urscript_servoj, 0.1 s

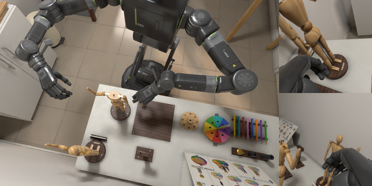R joints 74 54 -58 85 122 -57 -19, 536 -184 313, -6 57 -82, 68 62 38, 50, tips 15 14 125, 21 79 126, 4 80 125, -12 80 122, -27 82 109. L joints 87 57 -99 131 55 -48 55, 376 105 143, -8 -16 -98, -84 55 -2, 45, tips 16 -17 125, 24 -77 125, 6 -77 125, -10 -40 66, -21 -39 60. Torso joints 317. Base. Camera 645 222 1033, -30 -14 -94, -43 90 0
servoj([1.2949, 0.9474, -1.0144, 1.4885, 2.1232, -0.9954, -0.3336]) # right
rq_move(122) # right
set_thumb([0.015, 0.014, 0.125]) # right
set_index([0.021, 0.079, 0.126]) # right
set_middle([0.004, 0.080, 0.125]) # right
set_ring([-0.012, 0.080, 0.122]) # right
set_little([-0.027, 0.082, 0.109]) # right
servoj([1.5126, 1.0004, -1.7326, 2.2786, 0.9672, -0.8421, 0.9572]) # left
rq_move(135) # left
set_thumb([0.016, -0.017, 0.125]) # left
set_index([0.024, -0.077, 0.125]) # left
set_middle([0.006, -0.077, 0.125]) # left
set_ring([-0.010, -0.040, 0.066]) # left
set_little([-0.021, -0.039, 0.060]) # left
set_torso([0.317])
set_base([0.000, 0.000, 0.0000])

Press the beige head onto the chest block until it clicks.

servoj([1.2910, 0.9469, -1.0148, 1.4878, 2.1234, -0.9937, -0.3370]) # right
set_middle([0.004, 0.080, 0.126]) # right
servoj([1.4277, 1.0249, -1.7140, 2.2943, 0.8278, -0.8813, 1.1637]) # left
set_thumb([0.015, -0.016, 0.125]) # left
set_torso([0.318])
set_base([0.000, 0.000, -0.0001])
